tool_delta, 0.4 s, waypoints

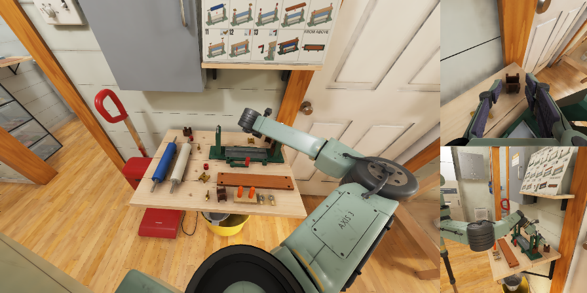R 245 458 588, 56 64 52, 71 -5 -70, 45. Base. Head 21 43. Camera 541, 0 69 73, 100 0 0

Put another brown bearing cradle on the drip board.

R483499555500500500500 B500500500 E499499
